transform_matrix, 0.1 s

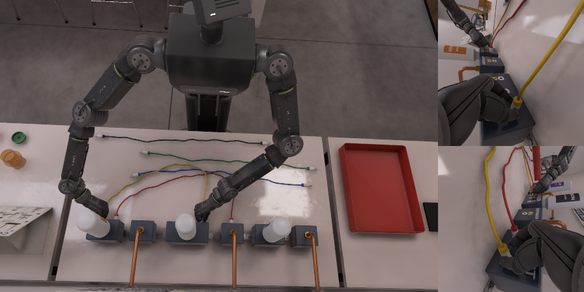R 491 -420 42, 60 0 -80, 1 100 0, 5, tips 15 26 104, 16 50 105, 6 38 53, -8 36 47, -19 35 43. L 487 -4 42, 60 2 -80, -3 100 0, 3, tips 14 -30 105, 13 -53 106, 6 -37 53, -8 -36 47, -19 -35 42. Base. Camera 723 -6 1381, -40 4 -92, -3 100 6
right matrix: -0.797 0.012 0.603 0.491 0.012 1.000 -0.004 -0.420 -0.603 0.004 -0.797 0.042; gripper: 0.005; thumb: 0.015 0.026 0.104; index: 0.016 0.050 0.105; middle: 0.006 0.038 0.053; ring: -0.008 0.036 0.047; little: -0.019 0.035 0.043
left matrix: -0.796 -0.032 0.604 0.487 -0.024 0.999 0.021 -0.004 -0.605 0.002 -0.797 0.042; gripper: 0.003; thumb: 0.014 -0.030 0.105; index: 0.013 -0.053 0.106; middle: 0.006 -0.037 0.053; ring: -0.008 -0.036 0.047; little: -0.019 -0.035 0.042
base: 0.000 0.000 0.000

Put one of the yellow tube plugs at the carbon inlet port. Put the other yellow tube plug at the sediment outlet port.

right matrix: -0.797 0.014 0.604 0.486 0.013 1.000 -0.005 -0.419 -0.604 0.004 -0.797 0.040; gripper: 0.006; thumb: 0.014 0.025 0.104; index: 0.013 0.051 0.105; little: -0.018 0.035 0.043
left matrix: -0.795 -0.035 0.605 0.483 -0.026 0.999 0.024 -0.003 -0.606 0.004 -0.796 0.040; gripper: 0.004; index: 0.013 -0.055 0.106
